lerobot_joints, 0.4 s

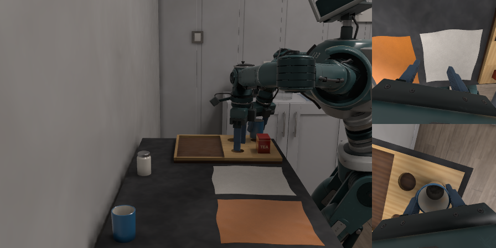R joints 86 51 -108 135 -121 88 -48, 343 -209 76, 23 -20 -95, -69 -72 -1, 58. L joints 116 70 -121 133 -88 80 -122, 330 269 152, 1 0 -100, -3 -100 0, 68. Torso joints 392. Base. Camera 120 1511 543, 29 -92 -25, -95 -30 0
{"right_j1.pos": 86.4, "right_j2.pos": 50.6, "right_j3.pos": -108.3, "right_j4.pos": 135.1, "right_j5.pos": -120.6, "right_j6.pos": 88.3, "right_j7.pos": -47.5, "right_grip.pos": 53, "left_j1.pos": 116.4, "left_j2.pos": 70.3, "left_j3.pos": -120.7, "left_j4.pos": 132.7, "left_j5.pos": -87.9, "left_j6.pos": 79.8, "left_j7.pos": -121.7, "left_grip.pos": 62, "t1.pos": 392.0, "forward.pos": 0.0, "left.pos": 0.0, "turn_left.pos": 0.0}

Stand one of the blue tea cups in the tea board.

{"right_j1.pos": 85.4, "right_j2.pos": 50.1, "right_j3.pos": -108.7, "right_j4.pos": 134.9, "right_j5.pos": -120.8, "right_j6.pos": 88.0, "right_j7.pos": -47.0, "right_grip.pos": 45, "left_j1.pos": 116.4, "left_j2.pos": 70.3, "left_j3.pos": -120.7, "left_j4.pos": 132.7, "left_j5.pos": -87.9, "left_j6.pos": 79.7, "left_j7.pos": -121.7, "left_grip.pos": 62, "t1.pos": 392.0, "forward.pos": 0.0, "left.pos": 0.1, "turn_left.pos": 0.0}
